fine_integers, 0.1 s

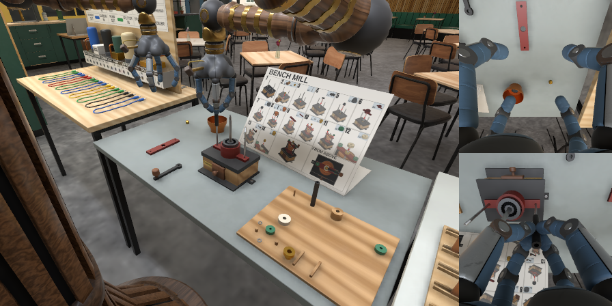R 521 77 1017, 0 0 -100, 71 71 0, 8, tips 0 -13 179, 15 0 178, 0 15 179, -13 0 178. L 501 394 1048, 0 0 -100, -70 71 0, 115, tips 0 67 179, 67 0 179, 0 -67 179, -67 0 179. Base. Camera -72 -517 1343, 64 57 -52, 67 -74 0
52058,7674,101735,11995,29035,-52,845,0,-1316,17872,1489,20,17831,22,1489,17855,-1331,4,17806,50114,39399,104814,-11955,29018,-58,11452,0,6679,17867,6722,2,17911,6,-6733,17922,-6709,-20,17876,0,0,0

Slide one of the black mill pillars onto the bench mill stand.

52072,7684,98959,11988,29024,-51,0,0,-335,17318,118,30,17071,12,-16,17030,18,0,17066,50136,39393,104801,-11953,29014,-44,11496,0,6705,17869,6763,2,17914,6,-6773,17926,-6749,-21,17880,4,-10,0
